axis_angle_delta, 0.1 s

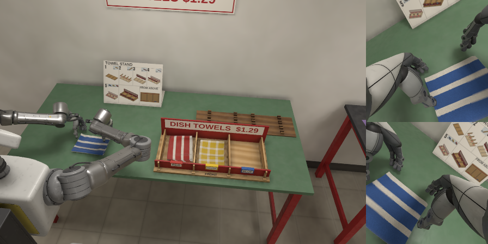R 698 -92 66, -19 9 -98, 98 13 -18, 85, tips 10 1 134, 25 102 136, 6 101 136, -11 102 131. L 708 68 54, -29 -17 -94, -95 0 30, 85, tips 10 0 134, 25 -101 135, 7 -102 135, -11 -102 131. Base. Camera -464 -684 1363, 71 7 -70, 11 -99 1

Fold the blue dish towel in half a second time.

right position: -0.9 -0.4 0.3; rotation: -0.11 -0.47 0.88 8.0; thumb: 0.0 0.0 0.0; index: 0.0 0.1 0.0; middle: 0.1 0.0 0.0; ring: 0.0 0.0 0.0
left position: -0.2 0.1 0.4; rotation: 0.43 -0.88 -0.20 2.5; gripper: 8.4; thumb: 0.0 -0.1 0.0; index: 0.0 0.0 0.0; middle: 0.0 0.0 0.0; ring: 0.0 0.0 0.0
base: 0.0 0.0 0.0
